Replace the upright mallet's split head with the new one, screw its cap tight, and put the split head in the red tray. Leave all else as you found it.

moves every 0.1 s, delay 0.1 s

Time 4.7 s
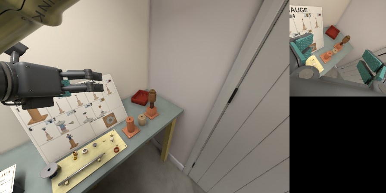C534 R453542316530549582595474481112e546469284

hold
B496500494
B487500480
B475501462
R501498497 B466502448
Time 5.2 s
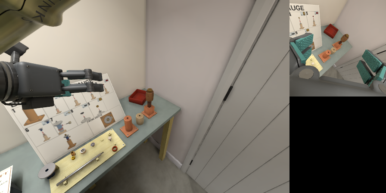C535 R453543316530549582595474481112e546469286

B462502442
R500500500 B462502443
B466502450
B475501463
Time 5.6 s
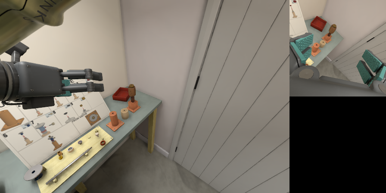C534 R453542316530549582595474481112e545469287

B487500482
hold
R498501502
R499500499
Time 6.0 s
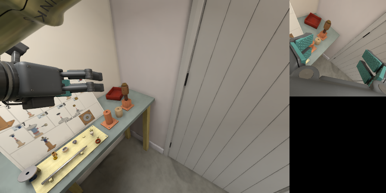C535 R453542316530549582595474481112e547469284

R500499498
hold
hold
hold
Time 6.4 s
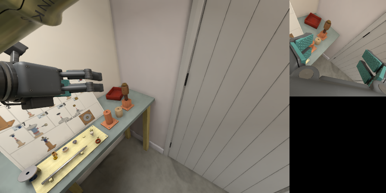C535 R453542316530549582595474481112e546469284

hold
R500500503500501502460
R501501508499502504460
R502503514498504507460
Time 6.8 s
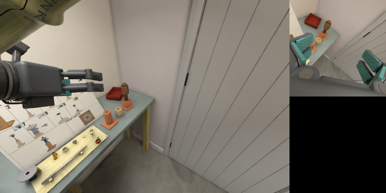C534 R453542317530550582595476480106e547469285

R502504520497505511469
R502504525496507513500
R503504528495509515500
R503505530495509516500
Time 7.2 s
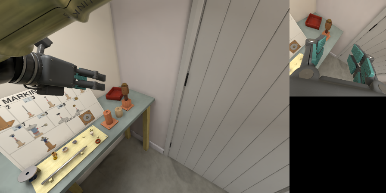C534 R454544327528559576595491471066e551472290

R503505530495510515500e516515523
R503504530495510514500
R502504530495510514500
R502505529495511514500
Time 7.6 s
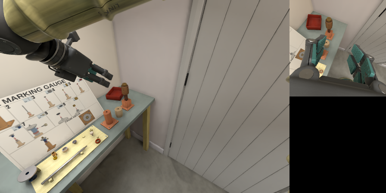C535 R455546340525571566590509457066e558478300

R503505529495512513500
R503504530495512513500
R503504530494512513500
R503505529494513512500e509516519
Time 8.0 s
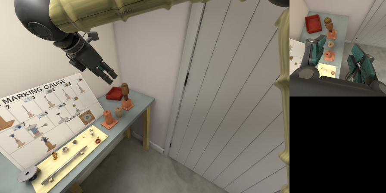C534 R457548353521581556577522440066e563484308

R502505529494513512500e507516518
R502505529494513511500e506515516
R503504529494513510500e505515515
R503504529494514510500e504515515
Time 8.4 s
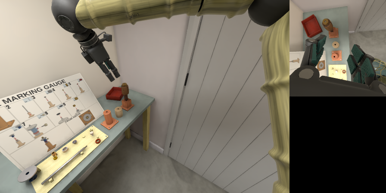C534 R458551368516590542555527421066e566493317

R503504530494515510500
R503504530493515509500
R503504529493514508500
R502505529493514508500
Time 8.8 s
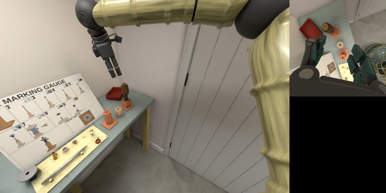C534 R459553380512595530535524410066e566498322

R502504529493515508500
R503504529493516507500
R503504530493515506500
R502505530492515506500
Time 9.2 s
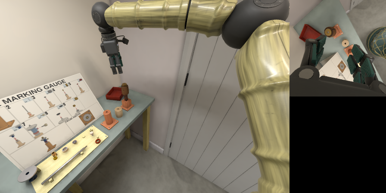C534 R460555393506598517510516402066e564504328

R502505529492515505500e490519514
R503504526493514504500
R502503521494512503500
R501502514496508502500
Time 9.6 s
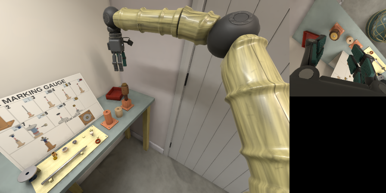C535 R461557405501600503488503401066e559512334

R500501509498505501500
R501500504
R500500501
R500500500500500500500
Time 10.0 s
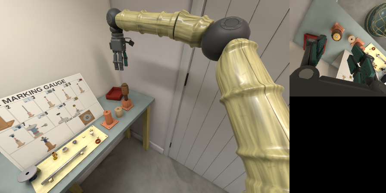C534 R462557408500600500481500402066e556515336

hold
R500501500
R500504500
R500510500
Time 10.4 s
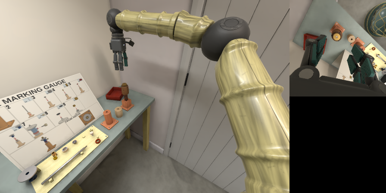C534 R462558408500600500481500402066e556515336

R501521501
R501530502
R502535502
R502536501
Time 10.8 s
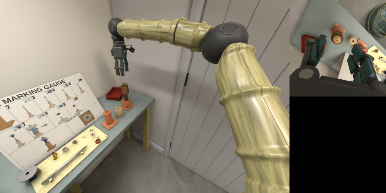C534 R462568409500600500481500402066e558518338

R501533501
R500529500
R500524500
R500519500e505510505
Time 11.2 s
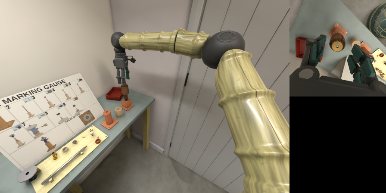C534 R462582409500600500481500402066e561523340

R500513500
R500508500
hold
R500500499
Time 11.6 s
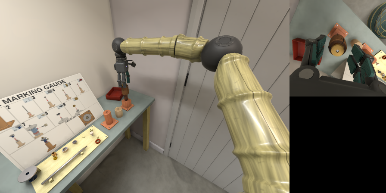C534 R462588409500600500481500402066e562526342

hold
hold
R499501500500500500460
R499502501500500500460
R499501501500500500460
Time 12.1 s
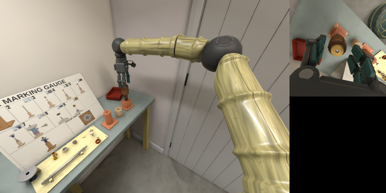C534 R462588409500600500481500402062e562526342

R499500500500499500460
R500500499500493500469
R500500499500484500500
R500499500500471500500
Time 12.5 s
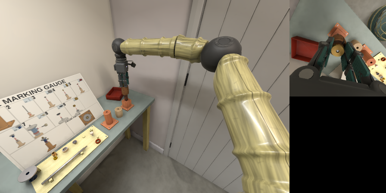C534 R462588410500600500489500401030e562527342

R500499500500459500500
R500499500500452500500
R500499500500449500500
R500499500500448500500
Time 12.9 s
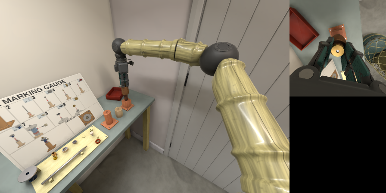C534 R462588409500600500550500414030e563531344

R500499500500448499500e502516506
R500499500500448499500
R500499500500448499500
R500499499501448499500
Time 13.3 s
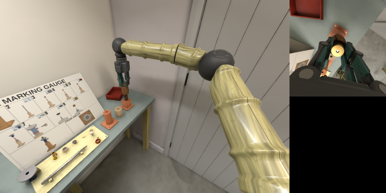C535 R462588410500600500597500476030e565537347

R500499499501448499500
R500499500500448499500
R500499500500448499500
R500499500501448499500e500512504
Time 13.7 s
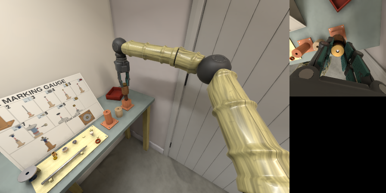C535 R462588410499600499585501552030e566542349

R500499500501448499500
R500499500501449499500
R500499500501450499500
R500499500502450499500
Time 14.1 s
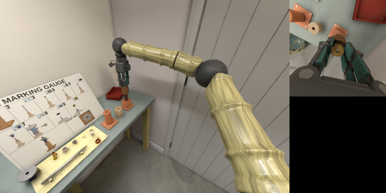C534 R462588409499600499523501597030e566547350

R500499500502450499500
R500499500502450499500
R500499500502451499500e499508503
R500499500502451499500
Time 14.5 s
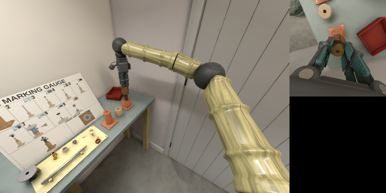C534 R462588409500600498450501586030e565550351

R500499500502450500500
R500499500502450500500
R500499501502450500500
R500499501501451500500
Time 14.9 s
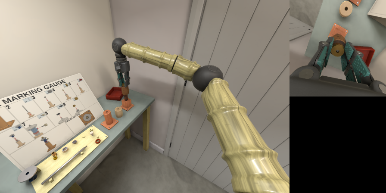C534 R462588409500600499404501528030e565553352

R499499500501451500500e500508502
R499499500501451500500e501498499
R499499500501452500500e502490497
R500498500501459500500
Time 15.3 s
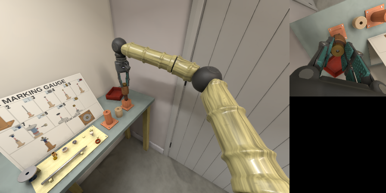C535 R462588410500600499411500455030e565554352

R500498500501471500500
R500499500500483500500
R500499500501493500500
hold
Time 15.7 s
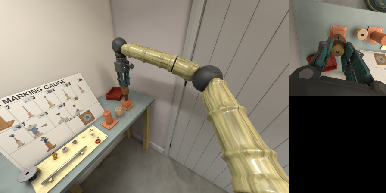C534 R462588410500600500434500425030e565554352

hold
R500499500500500500520
hold
hold
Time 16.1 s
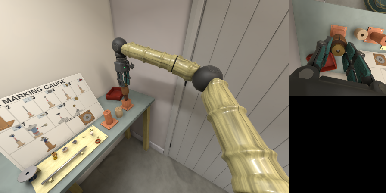C534 R462588410500600499434499425047e565554352

hold
R500500500501503500500
R500500500500510500500
R500499499500521500500
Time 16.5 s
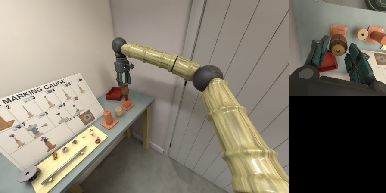C534 R462588410500600500431500427050e565553352

R499500499500534501500
R499500500500544501500e502484495
R500500500500549500500e500476493
R500499500500552500500
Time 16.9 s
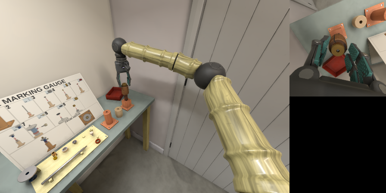C535 R462588410500600500403500474050e565550351

R500500500500552501500
R501500500500552501500
R500500500500552501500
R499499499500552501500
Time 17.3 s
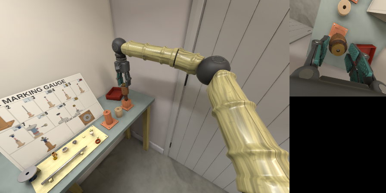C535 R462588410500600500414500551050e565543349

R499499500500552501500
R501500500499552500500
R500499500499552500500
R499500499500552501500
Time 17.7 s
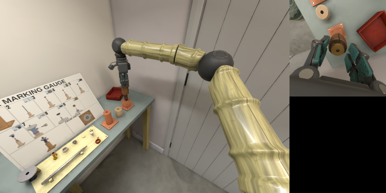C534 R462588410500600499487501599050e564537347

R500500499501552501500
R501499500500552500500
R500499500500552500500
R499500500500552501500
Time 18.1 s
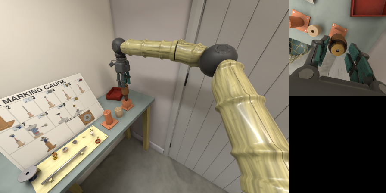C534 R462588410500600500554500584050e563532345

R500500500500552501500
R501499500500552500500
R500500500500552500500
R499500499500551501500
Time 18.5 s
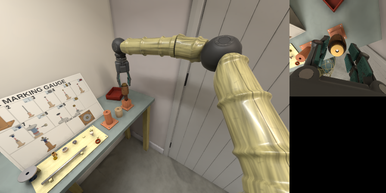C534 R462588410500600500598500521050e562526342

R500500499500548501500
R500499500500546500500e495490494
R500499500500548500500
R500500500500551500500
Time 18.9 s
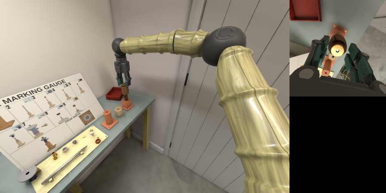C534 R462588410500600500586500449050e559520339

R500499500500552500500
R499499500500551500500
R500500500500549501500
R501500500500545501500
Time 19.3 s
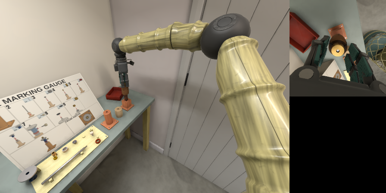C534 R462588410500600500525500403050e555513335

R501500499500533500500
R499499500500520499500
R499500500500509500500
hold
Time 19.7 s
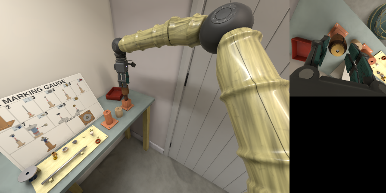C534 R462588410500600500481500402050e551508331

hold
hold
hold
R500500500500500500460
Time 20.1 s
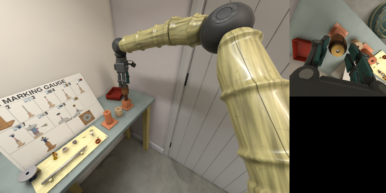C534 R462588410500600500481500402050e551508331

R500500500500500500460
R500500500500500500460
R500499500500500500463
hold
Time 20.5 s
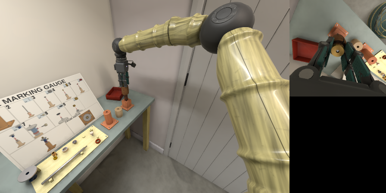C534 R462588410500600500481500402030e551508331

R500500500500496500500
R500499499500489500500
R499499499500476500500
R500499500500463500500
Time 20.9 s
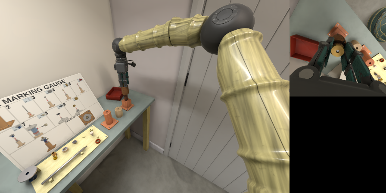C534 R462588409500600500494500400030e552509332

R500499500500454499500
R500499500500450500500
R500499500500449500500
R500499500500448500500
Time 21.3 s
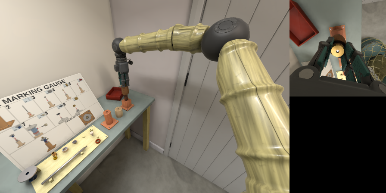C534 R462588410500600500560500420030e557515336

R500499499500448499500
R500499499500448499500
R500499499500448500500
R500499500500448499500
